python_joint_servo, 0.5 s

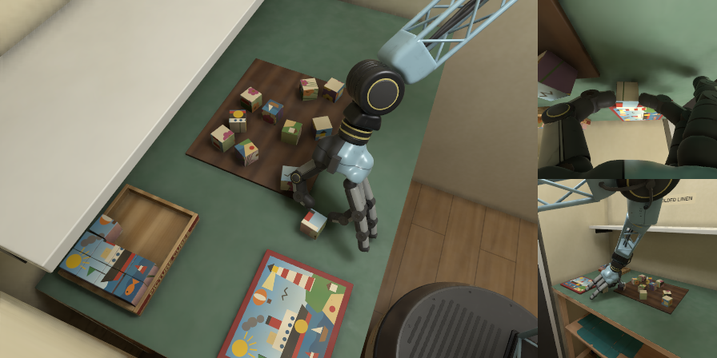R joints 52 78 56 117 -61 31 -142, 593 92 34, -3 53 -85, -100 -1 4, 34, tips 0 -30 158, 30 110 168, 0 28 160, -30 111 168. Torso joints 614. Camera 482 459 738, 29 -45 -84, -83 -56 1
arm.servo_j([0.910, 1.357, 0.986, 2.043, -1.071, 0.536, -2.479])
arm.gripper.move(0.034)
arm.move_thumb(0.000, -0.030, 0.158)
arm.move_index(0.030, 0.110, 0.168)
arm.move_middle(0.000, 0.028, 0.160)
arm.move_ring(-0.030, 0.111, 0.168)
torso.move(0.614)

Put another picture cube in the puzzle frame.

arm.servo_j([0.679, 1.193, 1.000, 2.086, -1.373, 0.802, -1.956])
arm.gripper.move(0.041)
arm.move_thumb(0.000, -0.033, 0.158)
arm.move_index(0.030, 0.123, 0.158)
arm.move_middle(0.000, 0.031, 0.160)
arm.move_ring(-0.030, 0.123, 0.158)
torso.move(0.615)
